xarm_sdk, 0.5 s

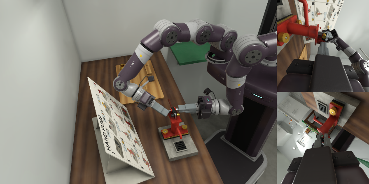R 474 -151 152, -39 76 -51, -31 -64 -70, 12. L 409 -117 154, 78 -63 1, -1 0 100, 0. Base. Camera 909 292 815, -43 -62 -66, -77 63 -8
right.set_servo_cartesian([474.4, -150.9, 152.4, -126.1, 29.3, 7.7])
right.set_gripper_position(105)
left.set_servo_cartesian([409.4, -117.3, 153.8, 89.3, -0.4, 51.1])
left.set_gripper_position(0)
base.move(0.0, 0.0, 0.0)

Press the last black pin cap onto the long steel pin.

right.set_servo_cartesian([470.4, -149.3, 152.1, -126.1, 29.3, 7.7])
right.set_gripper_position(0)
left.set_servo_cartesian([408.5, -113.2, 153.5, 89.3, -0.4, 51.1])
base.move(0.1, 0.0, 0.0)
